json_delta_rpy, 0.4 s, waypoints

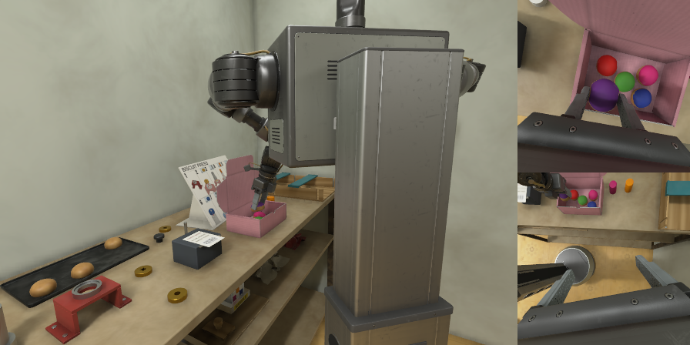R 444 -259 368, 18 38 -91, 91 -43 0, 110. L 473 146 114, 21 25 -95, 74 -67 -1, 50. Base. Camera -550 334 440, 97 -18 -18, -19 -98 -3

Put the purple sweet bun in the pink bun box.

{"right": {"position": {"x": 0.0, "y": 0.3, "z": 0.0}}, "left": {"position": {"x": 1.2, "y": 0.4, "z": -49.5}, "grip": 0.45}}
